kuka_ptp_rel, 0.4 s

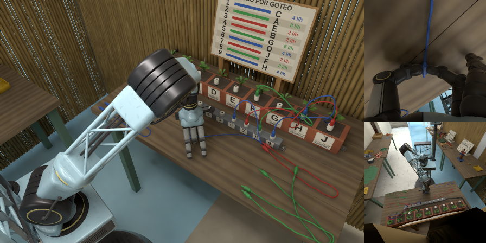R joints 36 45 53 115 128 -54 -8, 636 25 11, -5 -10 -99, -55 -83 11, 6, tips 0 -17 157, 30 103 172, 0 12 159, -30 103 172. Torso joints 451. Base. Camera 120 -594 953, 42 56 -72, 76 -65 -6

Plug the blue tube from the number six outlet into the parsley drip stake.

PTP_REL {A1 -2.76, A2 -10.38, A3 -2.96, A4 2.63, A5 -9.59, A6 2.09, A7 8.87}
GRIP(0.0)
SET_index({index_x 0.0, index_y -4.4, index_z 2.3})
SET_ring({ring_x 0.0, ring_y -4.3, ring_z 2.3})
